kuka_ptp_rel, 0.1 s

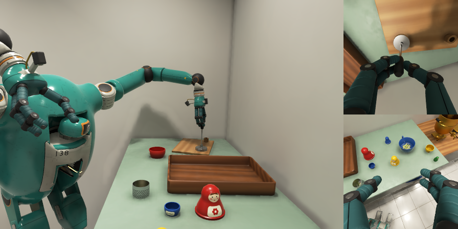R joints 68 89 -11 132 84 -83 139, 465 -249 304, 68 19 -71, 26 -97 -1, 79, tips 0 -49 145, 12 47 147, -12 47 147. L joints 75 115 -68 87 -66 73 88, 406 606 158, 17 -2 -99, -11 99 -3, 6, tips 0 12 144, 12 -10 146, -12 -11 146. Torso joints 444. Base. Camera 944 -537 404, -53 83 -16, 84 54 2

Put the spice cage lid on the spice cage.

R: GRIP(79.6)
L: PTP_REL {A1 -0.04, A2 -0.25, A3 0.03, A4 -0.71, A5 0.60, A6 0.53, A7 -3.49}
L: GRIP(0.0)
